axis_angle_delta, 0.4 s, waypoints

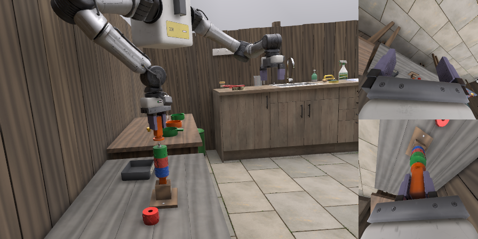R 222 -416 1006, 0 0 -100, -33 -95 0, 25. L 485 210 1126, 1 -3 -100, 88 -47 3, 94. Base. Camera 780 -1154 1188, -52 83 -18, 85 52 -7

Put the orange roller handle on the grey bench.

right position: -1.7 4.9 1.6; rotation: -0.02 -0.03 -1.00 2.1; gripper: 0.0
left position: 0.0 0.0 0.0
base: 0.0 0.0 0.0
